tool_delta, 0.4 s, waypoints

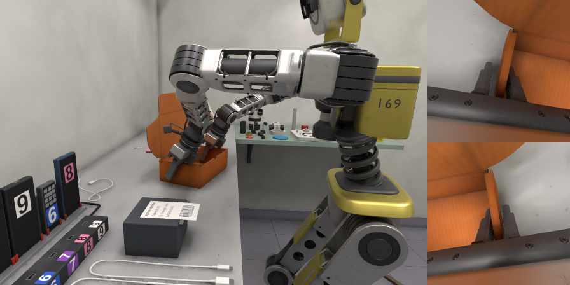R -34 317 1089, -42 88 23, 37 -6 93, 15. L -132 320 874, -46 88 14, 40 7 91, 24. Base. Camera 354, 1 23 97, 100 -2 0

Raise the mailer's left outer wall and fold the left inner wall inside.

R527491418500500500509 L524482425501502500500
